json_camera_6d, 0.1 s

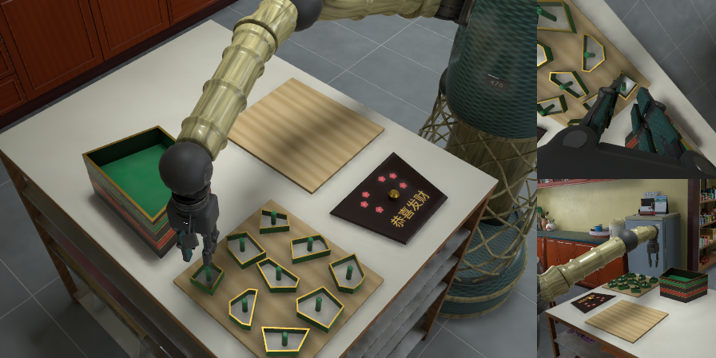R -134 135 1102, 1 66 75, -97 -19 18, 28. Base. Camera 1049, 0 -67 -74
{"arm": {"position": [-0.134, 0.135, 1.102], "rotation": [-0.259, 0.724, -0.640, -0.966, -0.189, 0.177], "gripper": 0.028}, "base": [0.000, 0.000, 0.000]}

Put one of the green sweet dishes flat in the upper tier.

{"arm": {"position": [-0.134, 0.156, 1.124], "rotation": [-0.399, 0.686, -0.609, -0.917, -0.298, 0.265], "gripper": 0.028}, "base": [0.000, 0.000, 0.000]}
